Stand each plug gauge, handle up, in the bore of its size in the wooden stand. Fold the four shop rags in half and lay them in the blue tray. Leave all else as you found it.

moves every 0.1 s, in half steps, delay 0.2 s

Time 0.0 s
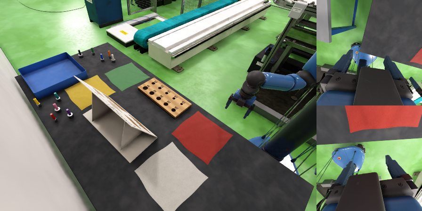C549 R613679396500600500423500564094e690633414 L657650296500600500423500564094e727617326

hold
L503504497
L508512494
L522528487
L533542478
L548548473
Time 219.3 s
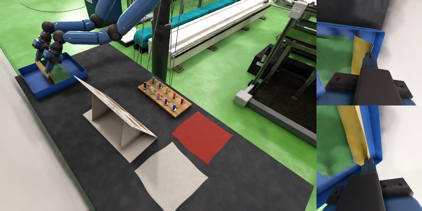C549 R303672495453577456444436447002e393634569 L333672464454577456444436447002e438625505

R524526521503500497500 L524526521503500497500
R522526521503500497500 L524526521504500495500
R522528521504500495500 L522526521504500495500
R522528521504500495500 L522526521504500495500
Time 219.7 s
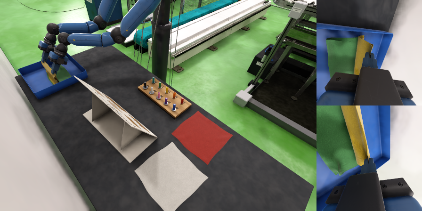C549 R309678499455579458443439446002e397638573 L338678468456579458443439446002e442630508

R522526521504500495500 L522528521504500495500
R522526521506500496500 L522528521504500495500
R524528521506500494500 L522526521506500494500
R524526521506500494500 L524526523506500494500
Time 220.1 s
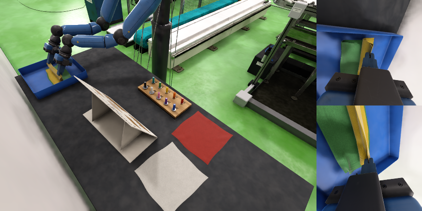C549 R313684504458582460441443444002e401642576 L343684473459582460440443444002e446633509

R524526523506500494500 L525526524506500494500
R524522523507500492500 L525524524507500492500
R524518521507500492500 L522518521507500492500
R520512520507500492500 L521512518507500492500
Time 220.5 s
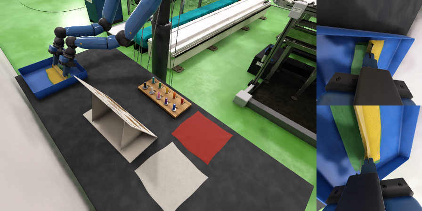C549 R319690509462586465438448441002e404644578 L348689478463586464438448441002e449636511

R514506514 L516506514
R509504510503500497500 L509502510503500497500
R507502505
L502500501
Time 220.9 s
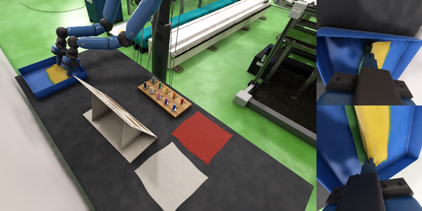C549 R322692513466588468436453439002e406645580 L352692481466589468436453439002e451637512

hold
hold
hold
R500498500500500500528 L500500500500500500528
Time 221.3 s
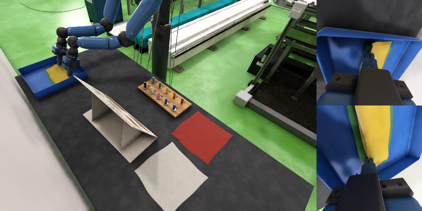C549 R323692513467589469435454439002e406645580 L352692482467589469435455439002e451637512

hold
hold
hold
hold
hold
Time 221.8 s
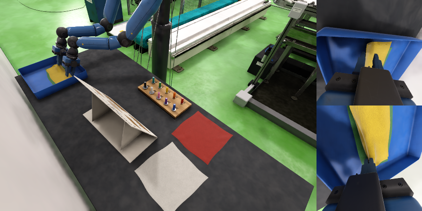C549 R323692513467589469435454439006e406645580 L352692482467589469435455439030e451637512

hold
hold
L502498501
R503494503 L504492501
R504486506 L505486504
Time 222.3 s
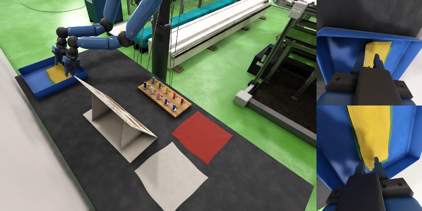C549 R323692513467589469435454439030e406645580 L352692482467589469435455439030e451637512

R508478507 L507478509
R513470511 L512470513
R516460514 L516460514
R517452517 L517452517
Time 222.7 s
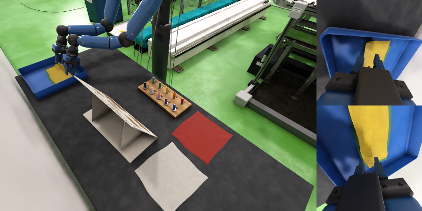C549 R324689514467589469435454439030e407646581 L354688483467589469435455439030e452638512

R521446518 L519446519
R520444520 L520442520
R519446519 L521446518
R517454517 L518456515
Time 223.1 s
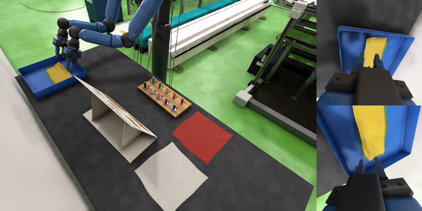C549 R328679518467589469436454439030e409647583 L357679487467589469435454439030e455640514

R513468511 L513468511
R508478507 L508478507
R503488503 L503488503
hold
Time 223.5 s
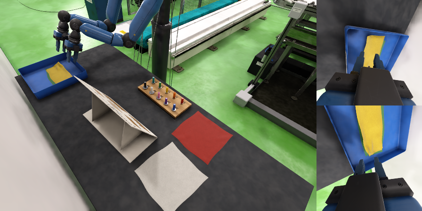C549 R332669522467589469436454439030e410648584 L361668490467589469435454439030e456641515

hold
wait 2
B499502500
B498505500
B497509500
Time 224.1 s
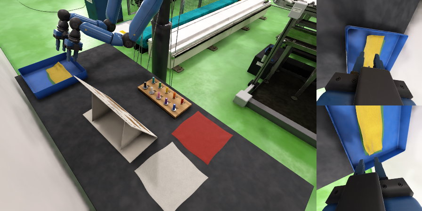C549 R332668522467589469435454439030e410648584 L362667491467589469435455439030e456641515

B495513500
B493517500
B492521500
B491524501
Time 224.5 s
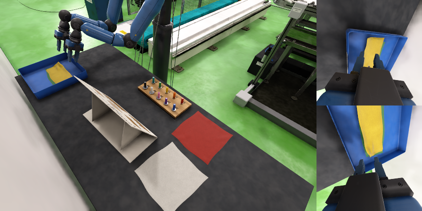C549 R335668520467589469435455439030e414648582 L365668489467589469435455439030e459641513

B490527501
B488531500
B487534500
B486537501
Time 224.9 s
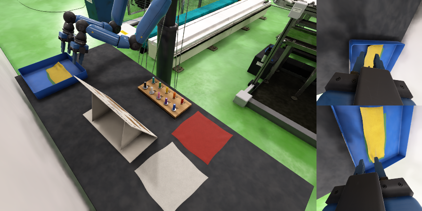C549 R345668514467589469436454439030e423648576 L375667482467589469435455439030e469641507

B485540501
B484543500
B483546500
B482548500
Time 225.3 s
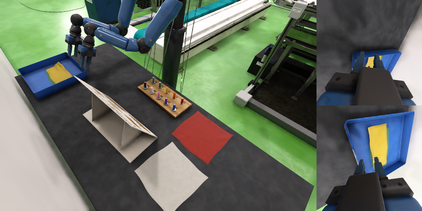C549 R360668504467589468436454439030e438648566 L390667473467589469435455439030e484641498

B481549501
B481551501
B480553500
B480554500
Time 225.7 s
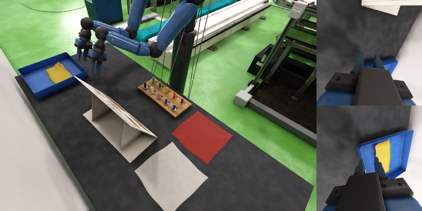C549 R379668492467589469436455438030e457648554 L409668461467589469435455439030e504641486

B479555501
B479556501
B479557501
B479557501
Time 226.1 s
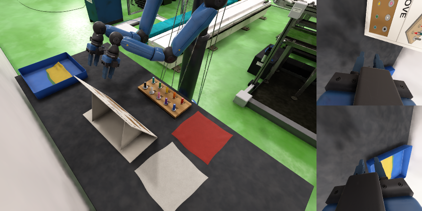C549 R398668480467589468436454438030e479648541 L428667449467589469436455438030e525641473

B478556500
B478556500
B479556501
B480555501
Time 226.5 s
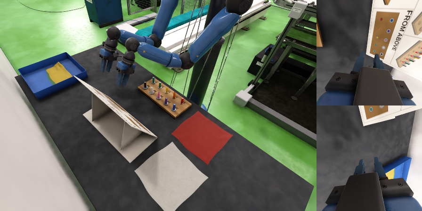C549 R425668464467589468436455438030e502648526 L454668433467589469436455438030e549641459

B480554501
B480553500
B481551500
B481549501
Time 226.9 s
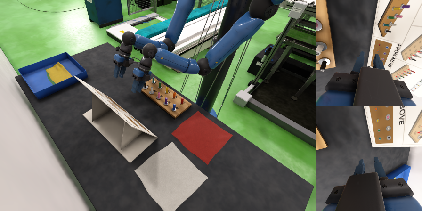C549 R447668450467589468436454438030e525648512 L477667419467589468436455438030e571641445

B482547501
B483544500
B484542500
B485540501
